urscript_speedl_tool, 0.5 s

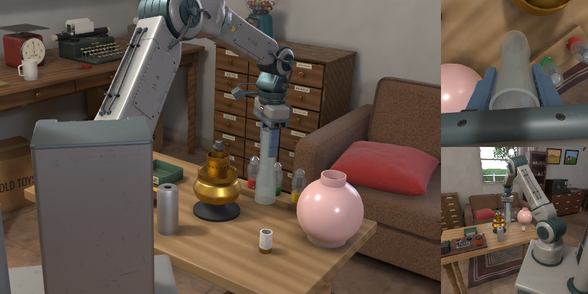R 133 495 1299, -1 100 0, -31 0 95, 41. Base. Camera 1460, 1 36 93, 100 -3 0

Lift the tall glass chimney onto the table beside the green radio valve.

speedl(in_tool([-0.001, -0.001, 0.078, 0.00, 0.00, 0.00]), a=5)
rq_move(175)
set_base([0.000, 0.000, 0.000])
